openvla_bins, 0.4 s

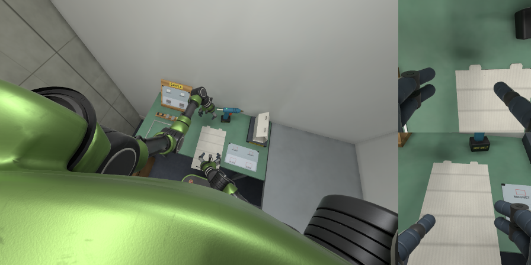R 74 148 861, 19 -41 89, 98 12 -16, 74, tips 0 -46 146, 12 45 146, -12 45 146. L 60 -121 989, -1 38 93, 93 35 -13, 73, tips 0 46 146, 12 -45 147, -12 -45 147. Base. Camera 987, 0 -40 -92

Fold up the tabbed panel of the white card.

130 129 127 128 128 128 150 128 128 128 128 128 128 128 128 128 130 129 126 128 128 128 148 128 128 128 128 128 128 128 128 128 127 126 128
